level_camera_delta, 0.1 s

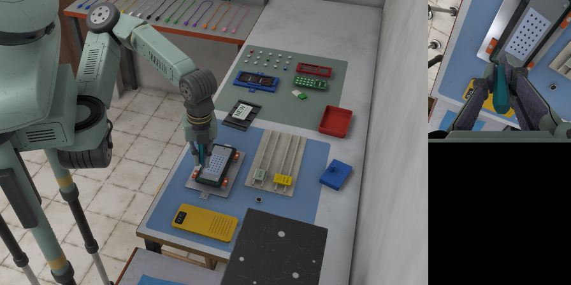R -42 823 806, 0 100 0, 98 0 19, 12. Base. Camera 926, -1 69 73, 100 1 0

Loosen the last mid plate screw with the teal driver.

R500499500500500500488 B500500500
